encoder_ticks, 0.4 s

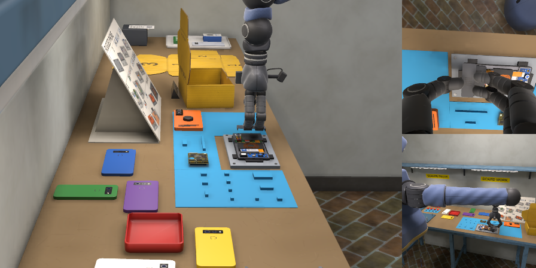R joints 88 58 -105 95 -73 -3 21, 748 -477 46, 1 0 -100, -26 97 0, 17, tips 0 -21 159, 15 18 160, -15 18 160. Torso joints 749. Base. Camera 514 1229 622, 20 -92 -33, -97 -22 3
3047,2709,858,3125,1213,2014,2291,17,0,-21,159,15,18,160,-15,18,160,749,0,0,2048

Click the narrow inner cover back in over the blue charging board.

3047,2656,859,3201,1202,1996,2411,2,0,-18,157,15,15,159,-15,16,159,746,0,0,2048
